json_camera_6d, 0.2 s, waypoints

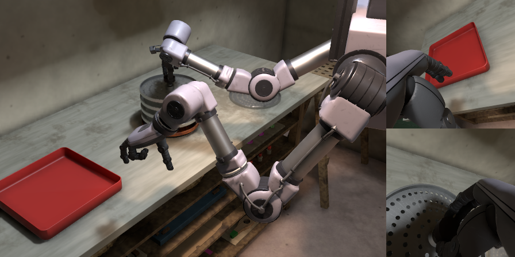R -86 -182 1575, 1 85 52, -22 -51 83, 34, tips 15 22 124, 23 72 125, 5 71 124, -11 40 61, -27 38 56. L -115 85 1133, 1 85 52, 94 18 -30, 96, tips 15 12 123, 26 -105 124, 5 -106 125, -11 -40 66, -27 -38 60. Base. Camera 866, -1 -85 -52
{"right": {"position": [-0.086, -0.182, 1.575], "rotation": [-0.975, 0.120, -0.186, -0.222, -0.506, 0.834], "gripper": 0.034, "thumb": [0.015, 0.022, 0.124], "index": [0.023, 0.072, 0.125], "middle": [0.005, 0.071, 0.124], "ring": [-0.011, 0.040, 0.061], "little": [-0.027, 0.038, 0.056]}, "left": {"position": [-0.115, 0.085, 1.133], "rotation": [0.349, -0.493, 0.797, 0.937, 0.177, -0.301], "gripper": 0.096, "thumb": [0.015, 0.012, 0.123], "index": [0.026, -0.105, 0.124], "middle": [0.005, -0.106, 0.125], "ring": [-0.011, -0.040, 0.066], "little": [-0.027, -0.038, 0.060]}, "base": [0.000, 0.000, 0.000]}

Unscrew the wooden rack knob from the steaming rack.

{"right": {"position": [-0.086, -0.183, 1.575], "rotation": [-0.757, 0.346, -0.555, -0.654, -0.389, 0.649], "gripper": 0.020, "thumb": [0.017, 0.049, 0.116], "index": [0.022, 0.057, 0.122], "middle": [0.005, 0.058, 0.121], "ring": [-0.011, 0.040, 0.058], "little": [-0.027, 0.038, 0.055]}, "left": {"position": [-0.115, 0.085, 1.133], "rotation": [0.349, -0.493, 0.797, 0.937, 0.178, -0.300], "gripper": 0.096, "thumb": [0.015, 0.012, 0.123], "index": [0.026, -0.105, 0.124], "middle": [0.005, -0.106, 0.125], "ring": [-0.011, -0.040, 0.066], "little": [-0.027, -0.037, 0.060]}, "base": [0.000, 0.000, 0.000]}
